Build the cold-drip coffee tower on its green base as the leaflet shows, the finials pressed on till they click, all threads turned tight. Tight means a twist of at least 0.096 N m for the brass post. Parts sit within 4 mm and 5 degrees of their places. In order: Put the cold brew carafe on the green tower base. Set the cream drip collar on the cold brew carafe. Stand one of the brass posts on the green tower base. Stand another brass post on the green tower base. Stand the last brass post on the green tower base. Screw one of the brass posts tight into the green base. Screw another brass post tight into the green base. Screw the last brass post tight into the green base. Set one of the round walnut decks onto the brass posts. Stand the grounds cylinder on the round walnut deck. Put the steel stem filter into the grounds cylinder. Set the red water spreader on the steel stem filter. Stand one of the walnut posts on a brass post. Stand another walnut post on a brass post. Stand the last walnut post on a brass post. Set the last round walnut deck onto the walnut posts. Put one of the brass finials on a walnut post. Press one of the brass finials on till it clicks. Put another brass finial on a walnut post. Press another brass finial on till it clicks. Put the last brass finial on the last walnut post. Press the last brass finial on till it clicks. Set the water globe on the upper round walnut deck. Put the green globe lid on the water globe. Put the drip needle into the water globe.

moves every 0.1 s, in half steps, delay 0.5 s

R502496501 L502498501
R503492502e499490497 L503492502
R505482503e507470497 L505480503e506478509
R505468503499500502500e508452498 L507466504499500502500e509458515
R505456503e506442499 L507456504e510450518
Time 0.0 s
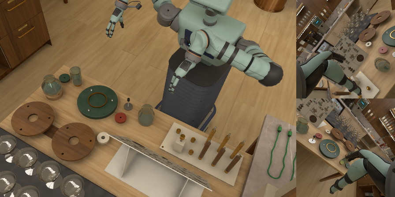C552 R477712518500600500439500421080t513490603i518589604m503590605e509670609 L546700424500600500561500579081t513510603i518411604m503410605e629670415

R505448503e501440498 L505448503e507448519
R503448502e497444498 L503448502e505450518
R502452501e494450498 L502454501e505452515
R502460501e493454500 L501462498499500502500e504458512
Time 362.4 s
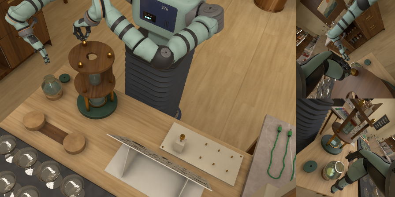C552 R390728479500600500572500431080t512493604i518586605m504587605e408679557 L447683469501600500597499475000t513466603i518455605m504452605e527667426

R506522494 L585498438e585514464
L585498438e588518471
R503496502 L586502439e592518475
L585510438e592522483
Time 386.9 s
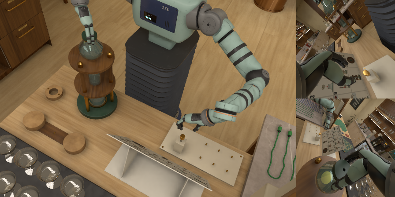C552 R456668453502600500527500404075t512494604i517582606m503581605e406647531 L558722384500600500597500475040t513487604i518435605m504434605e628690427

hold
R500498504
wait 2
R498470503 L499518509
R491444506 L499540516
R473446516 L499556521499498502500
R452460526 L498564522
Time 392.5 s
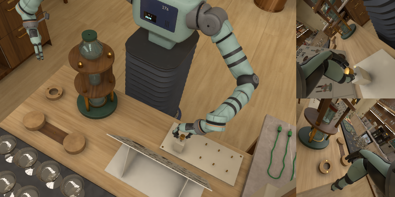C552 R389722485500600500527500404077t512494604i517584606m503584605e410661570 L557747389500600500597500475027t513478605i518439606m504439606e626705435

Li499505498m500506498
Li499506498m500507498
Lt499492498i499507498m500507497
L502492501t499490498
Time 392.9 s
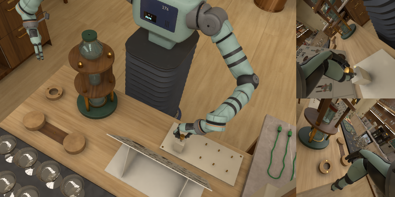C552 R389722485500600500527500404077t512494604i517584606m503584605e410661570 L557747389500600500597500475017t514475605i518446606m504446606e626705435

L502466501
L502438501
L502414501
L501402503
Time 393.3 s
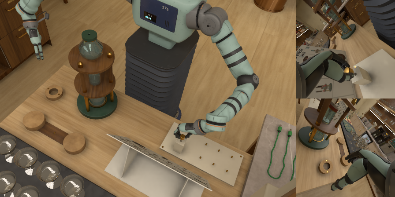C552 R389722485500600500527500404077t512494604i517584606m503584605e410661570 L557747389500600500597500475015t514476605i517448605m503448606e626705435

L494402506
L486406510e503454476
L467416522e493464474
L450426534e483468470
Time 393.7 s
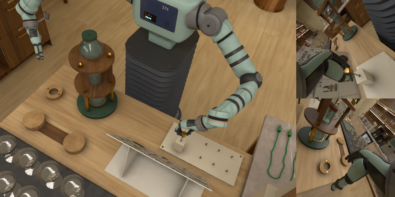C552 R389722485500600500527500404077t512494604i517584606m503584605e410661570 L557738389500600500597500475015t513476605i517449605m503449605e628701434

L439430539e476470468
L435432542e466474464
L434432543
L434432543
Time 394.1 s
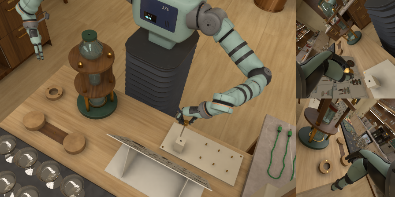C552 R389722485500600500527500404077t512494604i517584606m503584605e410661570 L555717390500600499597500476015t513476605i517449605m503449605e631689428

L434432543
L433432545
L433432545
L434432543
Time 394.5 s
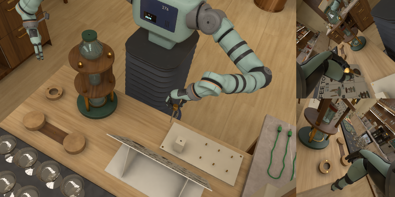C552 R389722485500600500527500404077t512494604i517584606m503584605e410661570 L541702399501600500597499476015t513476605i517449605m503449605e626682421

L434432543e423464468
L433432545e418462472
L434432543e417456478
L434430543
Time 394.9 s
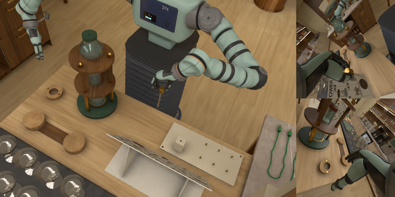C552 R389722485500600500527500404077t512494604i517584606m503584605e410661570 L526687409501600500597499475015t513476605i517449605m503449605e615674412

L434430543
L437432543
L437432543
L436432545
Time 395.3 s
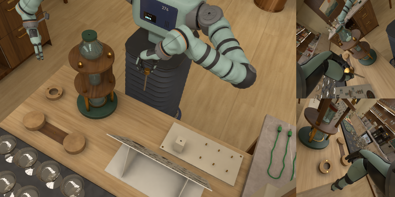C552 R389722485500600500527500404077t512494604i517584606m503584605e410661570 L511673418501600500597499475015t513476605i517449605m503449605e598665405

L434432543
L435432542e417450525
L437432543
L437432543
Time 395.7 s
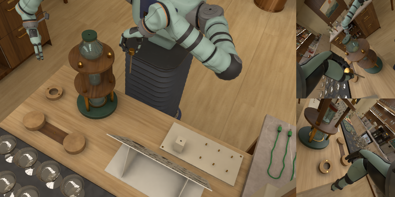C552 R388722485500600500527500404077t512494604i517584606m503584605e410661570 L496658428501600500597499475015t513476605i517449605m503449605e580652403

L434436543
L433440545
L430458546
L432480544
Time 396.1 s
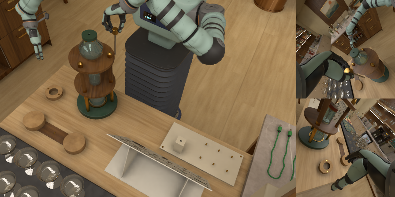C552 R388722485500600500527500404077t512494604i517584606m503584605e410661570 L480643437501600500597499475015t513476605i517449605m503449605e563639408

L451502533
L471516519
L488512507
hold
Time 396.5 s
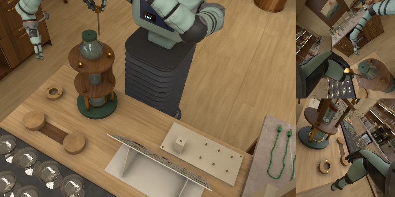C552 R388722485500600500527500404077t512494604i517584606m503584605e410661570 L465630447501600500597499475015t513476605i517449605m503449605e547627418

hold
hold
hold
L503498502
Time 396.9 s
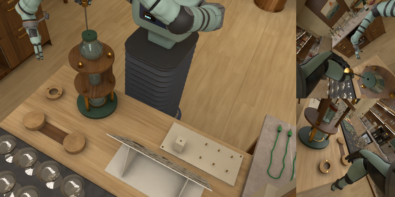C552 R388722485500600500527500404077t512494604i517584606m503584605e410661570 L455631454501600500597499475015t513476605i517449605m503449605e536625426

L505506503499500497500
L508518503501500491500
L508518503503500492500
L505508503
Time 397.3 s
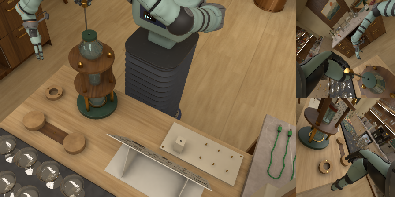C552 R389722485500600500527500404077t512494604i517584606m503584605e410661570 L455632454500600500597500475015t513476605i517449605m503449605e536625426

L503500502
hold
hold
hold
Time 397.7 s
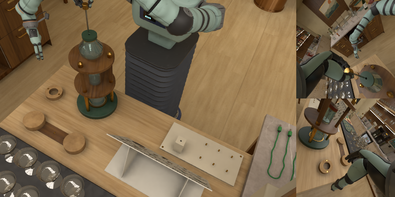C552 R388722485500600500527500404077t512494604i517584606m503584605e410661570 L455635454504600500597496475015t513476605i517449605m503449605e536626426

hold
L506496502
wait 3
L506500499
L504502498
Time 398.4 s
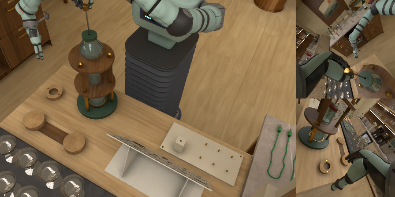C552 R388722485500600500527500404077t512494604i517584606m503584605e410661570 L455635454505600501597496475015t513476605i517449605m503449605e536627426

L503504499
L504504500
L504506500
L503506502
L503502502
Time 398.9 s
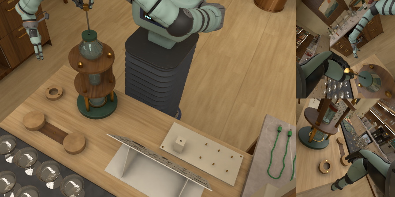C552 R388722485500600500527500404077t512494604i517584606m503584605e410661570 L456636454505600501597496475015t513476605i517449605m503449605e536627425

L504500500
hold
hold
L504526500
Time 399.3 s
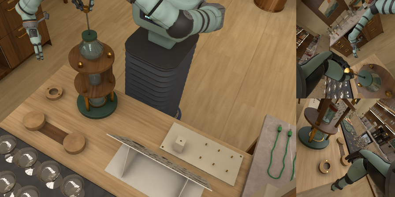C552 R388722485500600500527500404077t512494604i517584606m503584605e410661570 L455637454504600501597496475015t513476605i517449605m503449605e536628425

L503556502
L503566499
L503566499e496550483
L503566502e497550486
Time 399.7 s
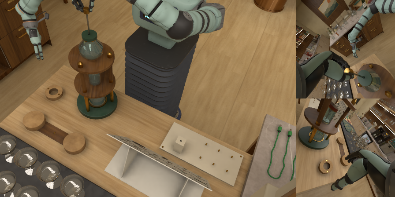C552 R388722485500600500527500404077t512494604i517584606m503584605e410661570 L455638454504600501597496475015t513476605i517449605m503449605e536628424

L505562503e501548487
L506540502
L504518500
hold
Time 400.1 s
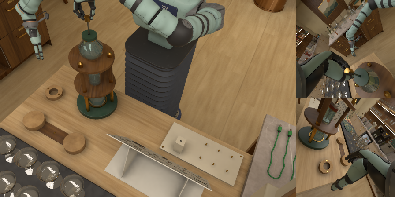C552 R388722485500600500527500404077t512494604i517584606m503584605e410661570 L455649454504600501597496475015t513476605i517449605m503449605e537635421

L503498502
hold
hold
Lt498506500i500495500m500494500
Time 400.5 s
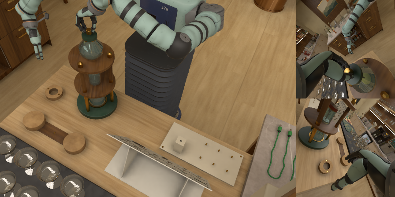C552 R388722485500600500527500404077t512494604i517584606m503584605e410661570 L455662454504600501597496475015t513476605i517449605m503449605e538645418

Lt498509499i499495500m500495499
Lt498509499m500495499
Lt499510499i499495500m500494500
Lt499503500i501494500m500494501
Lt499499500
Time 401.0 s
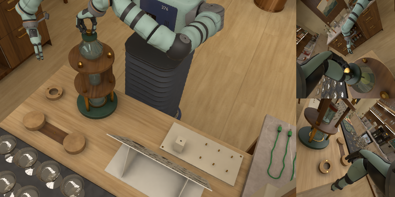C552 R388722485500600500527500404077t512494604i517584606m503584605e410661570 L455663454505600501597496475015t513476605i517449605m503449605e537645418

Lt500496500
Lt500496500i501499500
Lm501500500
hold
